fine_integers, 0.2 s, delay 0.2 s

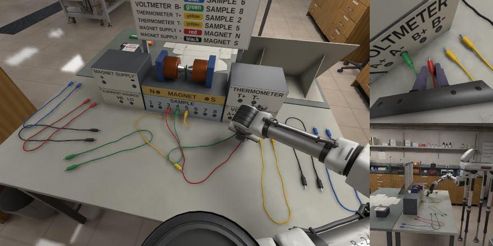R 733 -127 17, 46 -20 -87, -39 -92 1, 22. Base. Head 12 49. Camera 246 16 595, 65 14 -75, 21 -98 0
73302,-12738,1658,28755,-5784,7670,2172,0,0,0,2093,8494

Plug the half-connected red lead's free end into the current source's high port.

73302,-12734,1658,28761,-5785,7662,0,5,-1,-1,2113,8467
